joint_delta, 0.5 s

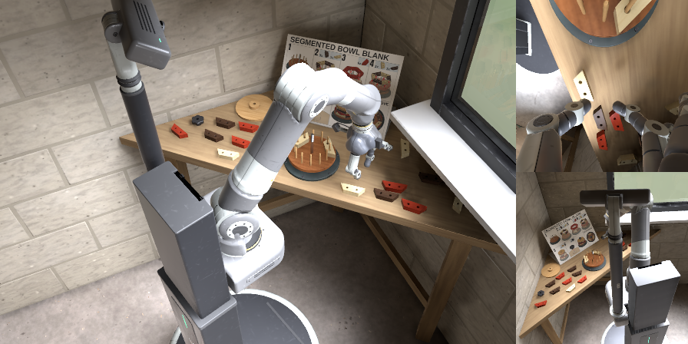R joints 25 23 33 116 -38 52 -4, 548 2 86, 5 -8 -100, 97 23 3, 37, tips 0 -31 176, 30 124 157, 0 29 178, -30 118 162. Torso joints 741. Base. Camera -348 -732 1355, 37 55 -75, 79 -61 -6

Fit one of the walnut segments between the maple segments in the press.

R496504457554390398461501t500500500i500500501m500500500r500507494 B500500500
